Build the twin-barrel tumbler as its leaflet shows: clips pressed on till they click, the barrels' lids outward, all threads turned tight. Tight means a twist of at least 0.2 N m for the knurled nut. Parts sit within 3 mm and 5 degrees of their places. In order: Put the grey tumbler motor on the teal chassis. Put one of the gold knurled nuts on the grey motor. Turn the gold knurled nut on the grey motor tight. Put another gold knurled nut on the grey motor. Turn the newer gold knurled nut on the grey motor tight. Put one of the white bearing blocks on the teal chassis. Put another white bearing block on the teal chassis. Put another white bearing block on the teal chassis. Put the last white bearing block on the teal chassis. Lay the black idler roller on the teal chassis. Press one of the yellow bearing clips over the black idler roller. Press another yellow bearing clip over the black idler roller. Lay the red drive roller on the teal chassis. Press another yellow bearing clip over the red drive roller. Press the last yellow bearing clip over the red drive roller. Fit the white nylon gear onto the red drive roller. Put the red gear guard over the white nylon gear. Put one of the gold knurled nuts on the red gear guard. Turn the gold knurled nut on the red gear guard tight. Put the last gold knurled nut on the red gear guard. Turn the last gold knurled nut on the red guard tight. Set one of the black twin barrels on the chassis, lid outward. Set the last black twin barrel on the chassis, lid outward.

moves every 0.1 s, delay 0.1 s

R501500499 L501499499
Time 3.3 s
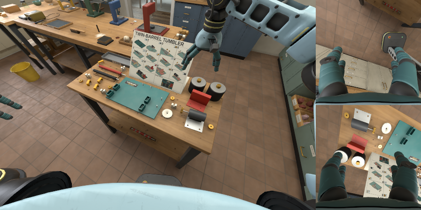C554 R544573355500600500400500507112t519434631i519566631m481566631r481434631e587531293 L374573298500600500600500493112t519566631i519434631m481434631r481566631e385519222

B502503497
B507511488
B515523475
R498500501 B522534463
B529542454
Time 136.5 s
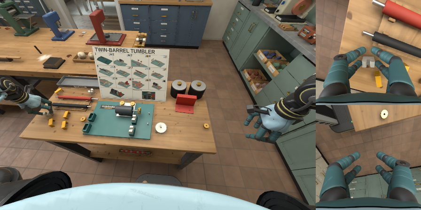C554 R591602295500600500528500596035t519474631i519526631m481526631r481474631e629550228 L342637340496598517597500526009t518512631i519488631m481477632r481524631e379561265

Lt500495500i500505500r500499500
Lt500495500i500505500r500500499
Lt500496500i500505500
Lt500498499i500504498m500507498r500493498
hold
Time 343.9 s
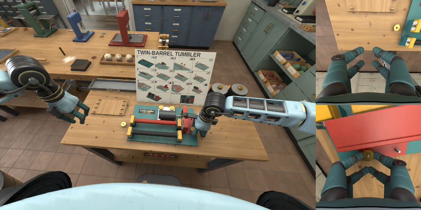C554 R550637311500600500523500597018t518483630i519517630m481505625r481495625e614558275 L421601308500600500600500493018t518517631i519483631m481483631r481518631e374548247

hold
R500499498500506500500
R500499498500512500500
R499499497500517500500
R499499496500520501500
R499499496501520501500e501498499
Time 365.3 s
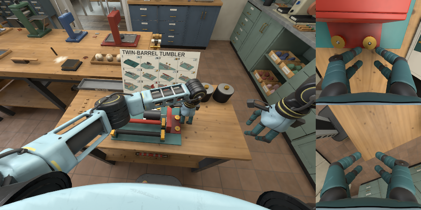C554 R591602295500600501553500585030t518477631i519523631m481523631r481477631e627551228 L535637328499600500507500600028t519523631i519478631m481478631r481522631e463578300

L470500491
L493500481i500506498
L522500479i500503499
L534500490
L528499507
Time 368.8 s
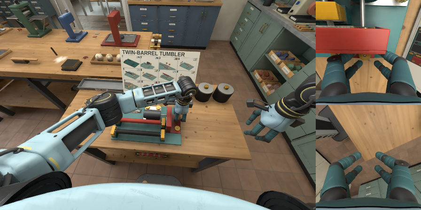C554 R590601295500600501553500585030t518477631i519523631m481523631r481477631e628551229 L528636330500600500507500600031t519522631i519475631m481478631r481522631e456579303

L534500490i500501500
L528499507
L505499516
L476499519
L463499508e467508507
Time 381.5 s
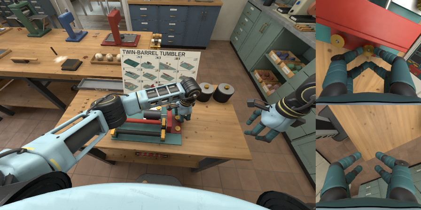C554 R591601295500600501553500585030t518477631i519523631m481523631r481477631e628551228 L532637329500600500480500598018t519517629i519483631m481496626r481506626e460580301

L499499496500518500500
L499499497500512500500
hold
hold
hold
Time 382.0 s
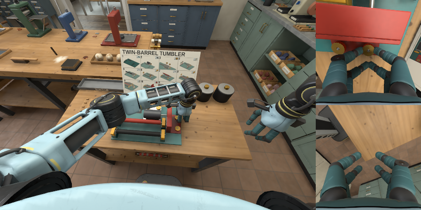C554 R591601295500600501553500585030t518477631i519523631m481523631r481477631e628551228 L532637328500600500502500600018t519517629i519483631m481496626r481506626e460579301

L499499498501506500500
L499499497501511500500
L499499496500517500500
L498499496500520500500
L498499496500521500500
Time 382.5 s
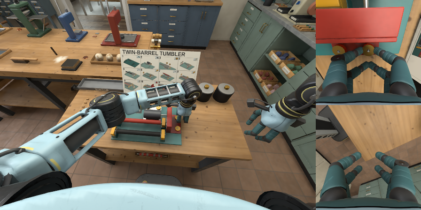C554 R591601295500600501553500585030t518477631i519523631m481523631r481477631e628551228 L532637328500600500514500599018t519517629i519483631m481496626r481506626e460579301

L498499496501518500500
L498499497500512500500
L499499498500507500500
hold
Lt499472486i501544468m500528479r500471479
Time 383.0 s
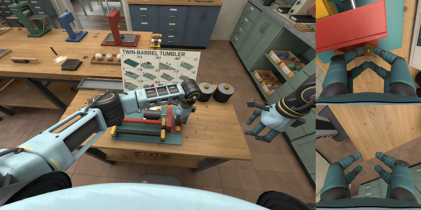C554 R591601295500600501553500585030t518477631i519523631m481523631r481477631e628551228 L531637327500600500532500595018t520517629i519483631m481496626r481506626e459578302

hold
hold
Lt499485494i501525488m500515491r500484491
Lt499500500i500499500m500500499r500500499
Lt500502500i500498500m500498500r500502500
Lt500504500i500496500m500496500r500504500
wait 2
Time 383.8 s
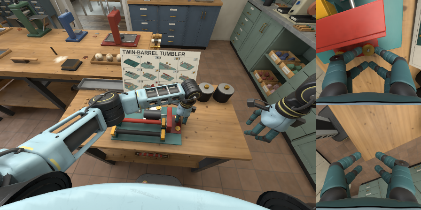C554 R591601295500600501553500585030t518477631i519523631m481523631r481477631e628551228 L532637327500600500533500594024t520520630i519480631m481493626r481508627e459578302

Lt500499500i500499500m500493502r500506501
Lt499500501i500498500m500490503r500509503
L498496499t499501501m500488504r500510504
L498491499t499502501m500491503r500509503
L499483499m500494502
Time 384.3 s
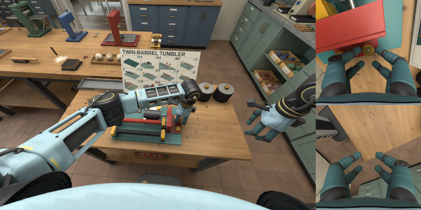C554 R591601295500600501553500585030t518477631i519523631m481523631r481477631e628551228 L531636327500600500534500594029t519522631i519477631m481482629r481518630e459578302

L499476499m500496501r500504501e500494502
L499473499
L499475499
L499482499
hold
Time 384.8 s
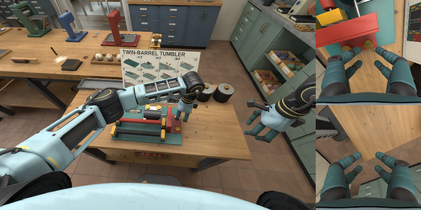C554 R591601295500600501553500585030t518477631i519523631m481523631r481477631e628551229 L532627327500600500534500594030t519523631i519477631m481477631r481523631e458575303

hold
hold
hold
B503497500
B512489500
B522479499
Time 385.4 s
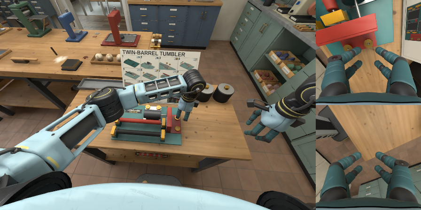C554 R591601295500600501553499585030t518477631i519523631m481523631r481477631e628551229 L532626327500600500534500594030t519523631i519477631m481477631r481523631e459575304

B527474499
B523477499
B513488500
hold
hold
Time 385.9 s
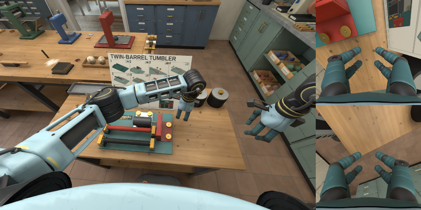C555 R590602295499600500553501585030t518477631i519523631m481523631r481477631e625551226 L531626326499600499534501594030t519523631i519477631m481477631r481523631e456574301

hold
hold
hold
hold
hold
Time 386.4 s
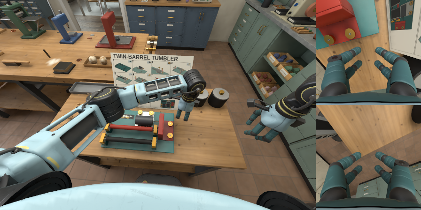C554 R591601296500600500553500585030t518477631i519523631m481523631r481477631e628551229 L532626327499600500534500594030t519523631i519477631m481477631r481523631e459574304

hold
hold
hold
L500500500
hold
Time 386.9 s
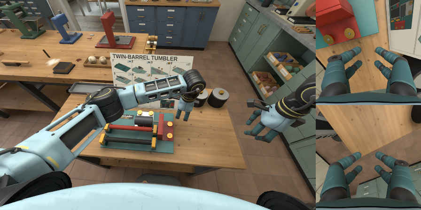C554 R591601295500600501553499585030t518477631i519523631m481523631r481477631e628551229 L532626327500600500534500594030t519523631i519477631m481477631r481523631e459575304

R499498501501501501500t500496500i500503500m500503500r500497500 L497497499
R499495506503502502500 L492490497
R501492512506503504500t500494500i500506500m500506500r500494500 L484481496
R502491517508504506500 L474471495
R503491520509505507500t500494500i500507500m500507500r500493500 L463464494e465488510
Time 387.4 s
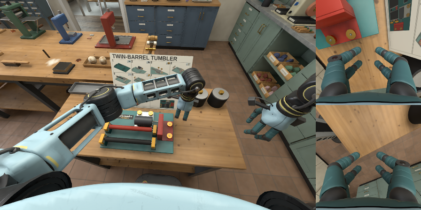C554 R591600297498600503554499584037t518473631i519526631m481526631r481474631e628551228 L530623326500600500534500594030t519523631i519477631m481477631r481523631e456574304

R502493520508505507500i500505500 L453461492e454477512
R502494521508505506500t500494500i500507500m500507500r500493500 L445463491e446472510
R503497522507504506500 L440469490e441472505
R503498524508504506500t500494500i500507500m500507500r500493500 L437475489e439474499
R504499526508504507500t500495500 L434481489e438481492
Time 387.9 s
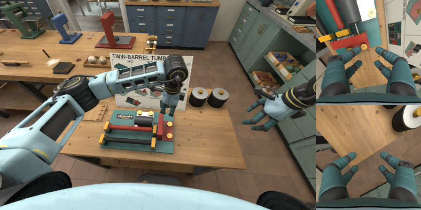C554 R592598307489598515560495580053t518465631i519535631m481535631r481465631e628551228 L511609323500600501534499594030t519523631i519477631m481477631r481523631e436566308

R504500527508505507500t500493500i500507500m500507500r500493500 L433485488
R504500528508505508500 L432488488
R504501528508505508500t500493500i500507500m500507500r500493500 L432489488
R504501528508505508500 L432490488
R504501527508505507500t500494500i500507500m500507500r500493500 L432492488
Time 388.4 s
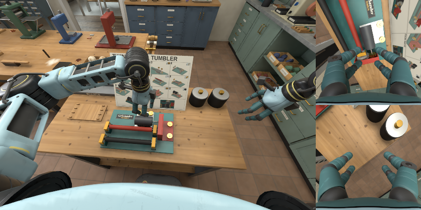C554 R594598319479594526566494575070t518457631i519543631m481543632r481457631e628550232 L484602319501600501534499594030t519523631i519477631m481477631r481523631e410560301

R504501526508505507500 L432493489
R503502525508504507500t500494500i500507499m500507499r500493500 L431494488
R503502525508504508500 L431495488
R503503525508504508500t500493500i500507500m500507500r500493500 L431496488
R504503525508505508500 L432498488
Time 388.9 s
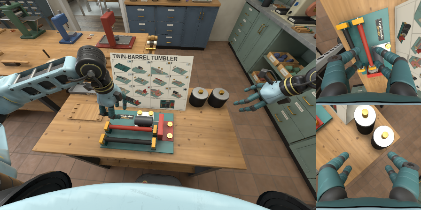C554 R596599331471588537571494570087t518448631i519551631m481551631r481449631e629551235 L456599314500600501534499594030t519523631i519477631m481477631r481523631e387557282

R504503524508504508500t500493500i500507500m500507500r500493500 L433501489
R504504522507504508500 L436505489
R503506521507504507500t500494500i500506500m500506500r500494500 L444508490
R504510522507504507500r500496500 L457508492
R503515522507504508500t500495500i500506500m500506500r500494500 L472506494
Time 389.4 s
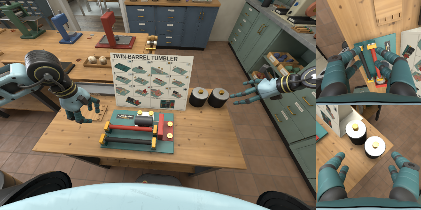C554 R597600342463580547576497565104t518439631i519560631m481560631r481440631e628551240 L429600310500600500534500594030t519523631i519477631m481477631r481523631e375551256

R503520522506504509500 L485503497
R502522520506503507500t500497500i500503500m500503500
R501522516504502505500t500499500 L498500499500500500500
R499518510
R498511504501501501500
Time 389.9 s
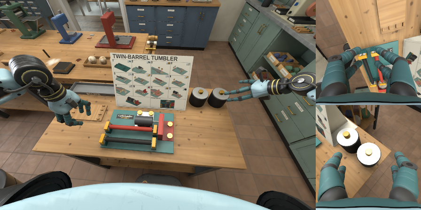C554 R598608351457572555579500562112t518434631i519566631m481566631r481434631e627553246 L422601309500600500534500594030t519523631i519477631m481477631r481523631e374549249

hold
hold
hold
hold
hold
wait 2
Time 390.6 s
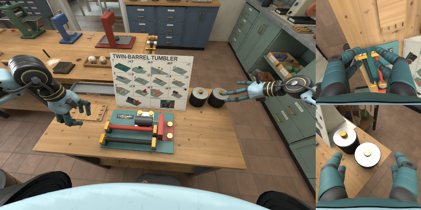C554 R598611352457571556579500561112t518434631i519566631m481566631r481434631e627554247 L422601309500600500534500594030t519523631i519477631m481477631r481523631e374549249

hold
R497507501
R495515504
R492524507e497502515
R491529509e495504517
R491529510
R491528509
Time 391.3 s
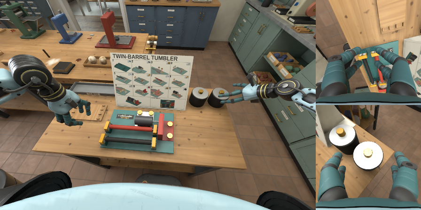C554 R596617355457571556579500561112t518434631i519566631m481566631r481434631e626555251 L422601309500600500534500594030t519523631i519477631m481477631r481523631e374549249

R491526509
R492525508
R493523508
R495520507
R496513504
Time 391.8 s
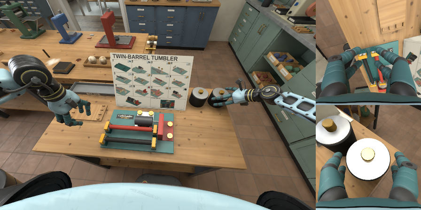C554 R592629359457571556579500561112t518434631i519566631m481566631r481434631e623559258 L422601309500600500534500594030t519523631i519477631m481477631r481523631e374549249

hold
hold
hold
hold
Rt500505500i500494500m500495500r500505500
R500500499
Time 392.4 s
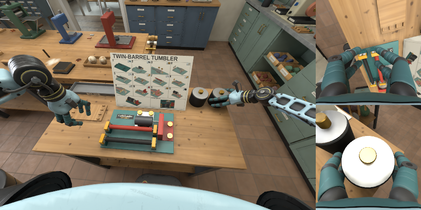C554 R591632360457571556579500561112t518434631i519566631m481566631r481434631e622560260 L422601309500600500534500594030t519523631i519477631m481477631r481523631e374549249

Rt500505500m500495500r500505500
Rt500505500i500495500m500496500r500505500
Rt500505500i500495500m500496500r500505500
Rt500505500i500495500m500496500r500505500
Rt500505500i500495500m500496500r500504500
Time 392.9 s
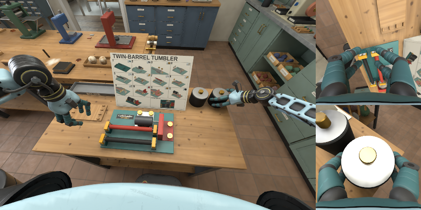C554 R591632360457571556579500561097t518443631i519556631m481558631r481444631e622560260 L422601309500600500534500594030t519523631i519477631m481477631r481523631e374549249

Rt500499500i500499500m500496500r500504500
Ri500501500m500496500r500504500
Ri500501500m500496500r500504500
Rm500496500r500499500
Rm500496500
Rt500507501i500489502m500491501r500511501
Rt500522502i500467500m500469499r500534499
Rt500536499i500448493m500450491r500553491
Rt500537498i500445489m500444487r500557487
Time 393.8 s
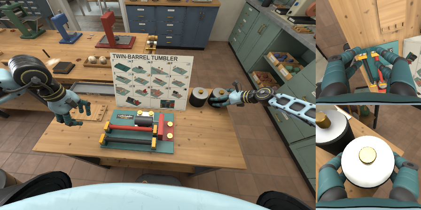C554 R591632360457571556579500561090t518446632i519552632m481550632r481448631e622560260 L422601309500600500534500594030t519523631i519477631m481477631r481523631e374549249

R500498499t500534497m500445486
R500492499
R500483499
R500471499
R499463498
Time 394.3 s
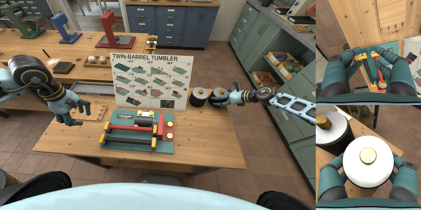C554 R591630360457571556579500561082t519451632i519549632m481548632r481451632e623560259 L422601309500600500534500594030t519523631i519477631m481477631r481523631e374548248

R499462498
R499469499
R499480499
hold
hold
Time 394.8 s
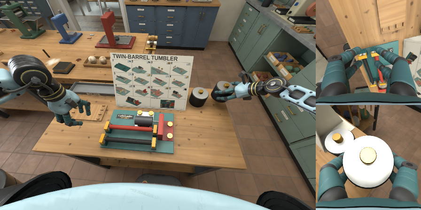C554 R591618360457571556579500561082t519451632i519549632m481548632r481451632e624555257 L422601309500600500534500594030t519523631i519477631m481477631r481523631e374549249

hold
hold
hold
R497491497499501501500
R494482496498503503500
R489466494496505506500
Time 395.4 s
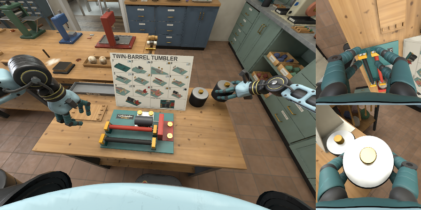C554 R591616360457571556580501560082t519451632i519549632m481548632r481451632e624555256 L422601309500600500534500594030t519523631i519477631m481477631r481523631e374548248

R485454491493508508500
R481444489491510510500
R477440487489511511500e502484492
R472440484488512513500e501484494
R466443481486514515500
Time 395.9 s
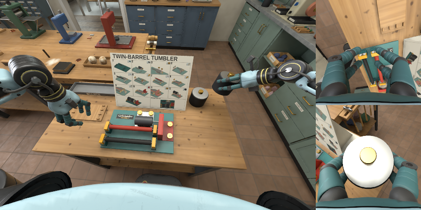C554 R584597356455572553586518548082t519451632i519549632m481548632r481451632e626551252 L422602309500600500534500594030t519523631i519477631m481477631r481523631e374549249

R458451477484516516500 L500500499
R452460473482518517500
R446471470481519518500
R442481468480519518500
R440490467480519519500
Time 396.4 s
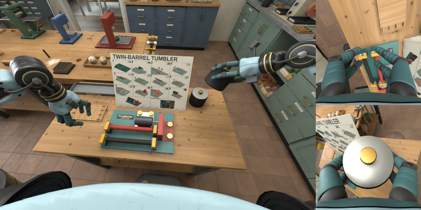C554 R565580346451573548587546518082t519451632i519549632m481548632r481451632e626546251 L422602309500600500534500594030t519523631i519477631m481477631r481523631e374549249

R440495467479520518500e496491510
R439498467479520518500
R440499466478520517500
R439499466477520517500
R440499466477520517500
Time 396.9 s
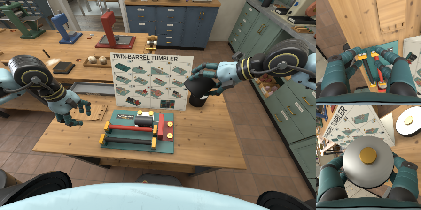C554 R540578332445573541571566477082t519451632i519549632m481548632r481451632e625543255 L422601309500600500534500594030t519523631i519477631m481477631r481523631e374549249

R440498466476521517500
R440499466476521517500e482484530
R440499466475521517500e479482532
R441502466475521516500
R442509467475521516500
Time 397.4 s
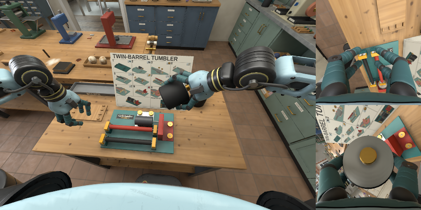C554 R515578319439572533541564435082t519451632i519549632m481548632r481451632e618537267 L422602309500600500534500594030t519523631i519477631m481477631r481523631e374549249

R444518468476520515500
R450530471477518514500
R456540474479516512500
R464550478482513510500
R471556481485511509500e473542528
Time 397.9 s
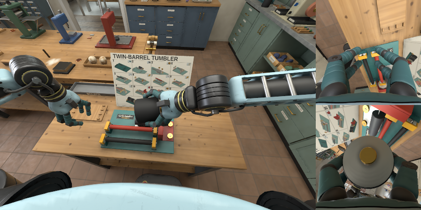C554 R493589307434570527509542410082t519451632i519549632m481548632r481451632e606536283 L422602309500600500534500594030t519523631i519477631m481477631r481523631e374549249

R476557483488510507500e478550521 Le500501501
R480554486490508506500e481552514
R487545489493506504500e487545507
R493533493496503503500e492531502
R498519496
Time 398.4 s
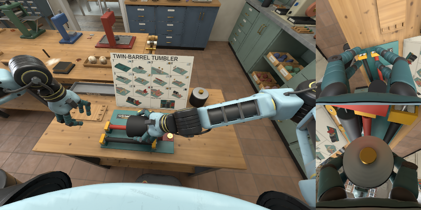C554 R483611301431569524494527404082t519451632i519549632m481548632r481451632e596555291 L422602309500600500534500594030t519523631i519477631m481477631r481523631e374549249

hold
R501502499500500500500
hold
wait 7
R502498498
R503498498
